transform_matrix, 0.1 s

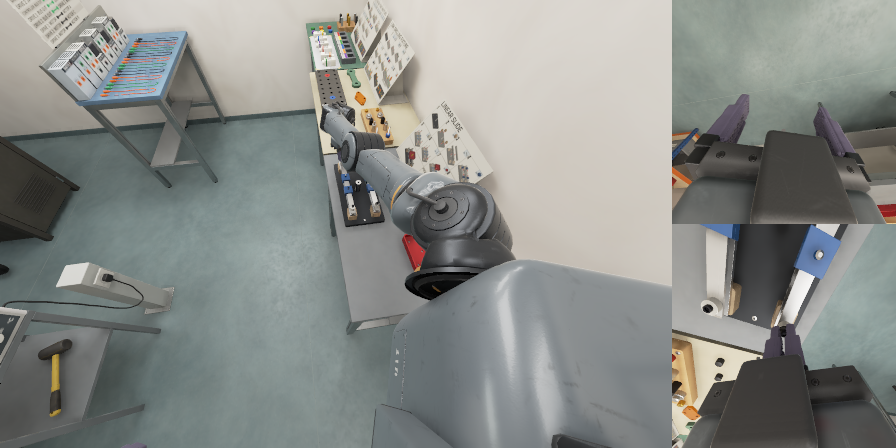R 314 -814 945, 0 -1 -100, 61 79 0, 8. L 580 275 968, 0 0 -100, 0 -100 0, 94. Base. Head -77 60. Camera 175 -65 1673, 11 -49 -87, -98 -22 0
right matrix: -0.792 0.610 0.003 0.314 0.610 0.792 -0.006 -0.814 -0.006 -0.003 -1.000 0.945; gripper: 0.008
left matrix: 1.000 0.000 0.000 0.580 0.000 -1.000 0.000 0.275 0.000 0.000 -1.000 0.968; gripper: 0.094
base: 0.000 0.000 0.000
head: -1.350 1.050

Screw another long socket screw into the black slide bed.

right matrix: -0.752 0.659 0.002 0.313 0.659 0.752 -0.005 -0.814 -0.005 -0.002 -1.000 0.946; gripper: 0.023
left matrix: 1.000 0.000 0.000 0.579 0.000 -1.000 0.000 0.275 0.000 0.000 -1.000 0.969
head: -1.349 1.051
